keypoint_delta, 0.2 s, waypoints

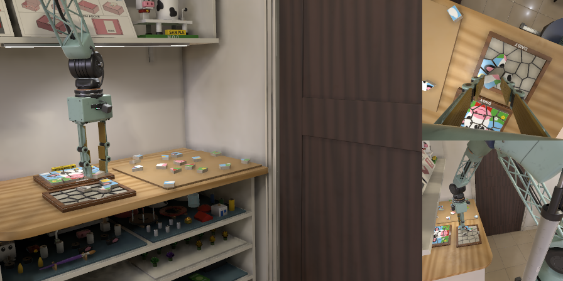R -398 344 1413, 0 100 1, -62 1 -79, 51. Base. Camera 425, -1 18 98, 100 3 0

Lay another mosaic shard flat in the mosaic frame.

R489501466477501499524499494 B500500500
